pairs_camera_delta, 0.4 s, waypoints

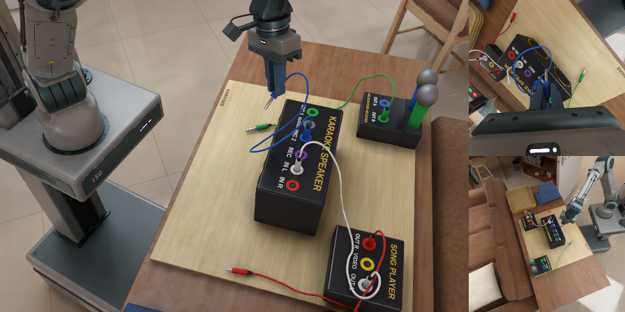R 87 -143 874, 12 79 61, -56 -45 69, 14. Base. Camera 845, 0 -63 -77

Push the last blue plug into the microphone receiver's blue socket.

position x=+158 y=-50 z=+26 rotation rx=+12.5 ry=+26.4 rz=-2.6 grip=-14 | base forward=+0 left=+0 turn_left=+0.0
